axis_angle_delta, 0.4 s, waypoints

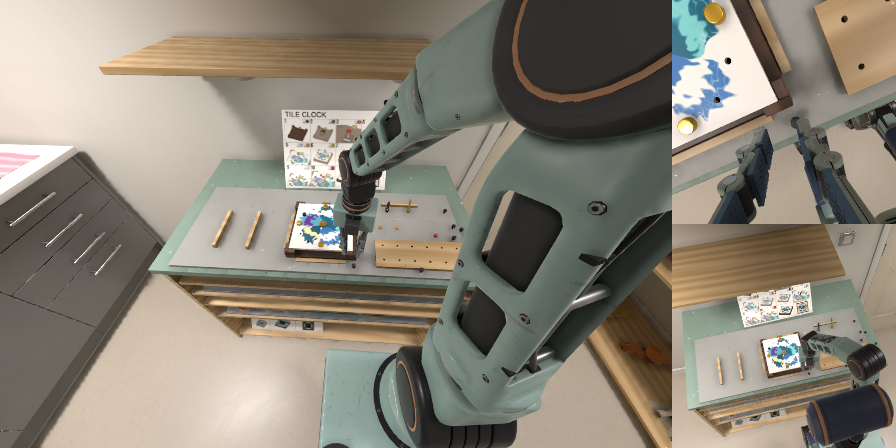R 360 117 962, 1 0 -100, -17 -99 -1, 27. Base. Camera -4 139 1491, 65 4 -76, 6 -100 0

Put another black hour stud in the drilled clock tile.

position: -1.0 -0.9 -2.7; rotation: -0.72 0.59 0.36 0.8
base: 0.0 0.0 0.0
